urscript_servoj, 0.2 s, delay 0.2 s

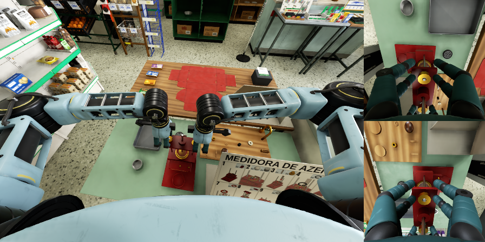R joints 85 38 -97 129 -99 84 99, 325 -79 253, 0 0 -100, -99 14 0, 34, tips 18 -25 131, 19 25 131, -19 26 131, -19 -26 131. L joints 79 35 -90 122 -102 89 80, 349 65 253, 0 0 -100, 99 -14 0, 35, tips 19 26 131, 19 -25 131, -19 -26 131, -19 26 131. Torso joints 803. Base. Camera 124 -2 730, 55 -1 -84, -2 -100 0
servoj([1.4846, 0.6636, -1.6944, 2.2482, -1.7353, 1.4738, 1.7360]) # right
rq_move(177) # right
set_thumb([0.018, -0.025, 0.131]) # right
set_index([0.019, 0.025, 0.131]) # right
set_middle([-0.019, 0.026, 0.131]) # right
set_ring([-0.019, -0.026, 0.131]) # right
servoj([1.3748, 0.6039, -1.5775, 2.1377, -1.7759, 1.5569, 1.3952]) # left
rq_move(176) # left
set_thumb([0.019, 0.026, 0.131]) # left
set_index([0.019, -0.025, 0.131]) # left
set_middle([-0.019, -0.026, 0.131]) # left
set_ring([-0.019, 0.026, 0.131]) # left
set_torso([0.803])
set_base([0.000, 0.000, 0.0000])

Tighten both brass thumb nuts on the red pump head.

servoj([1.5244, 0.6319, -1.7235, 2.1855, -1.7093, 1.4456, 0.7629]) # right
rq_move(176) # right
set_thumb([0.019, -0.025, 0.131]) # right
set_index([0.019, 0.026, 0.131]) # right
set_middle([-0.019, 0.026, 0.132]) # right
servoj([1.3017, 0.5852, -1.5239, 2.1731, -1.8107, 1.6135, 2.3795]) # left
rq_move(174) # left
set_index([0.019, -0.026, 0.131]) # left
set_base([0.000, 0.000, 0.0004])
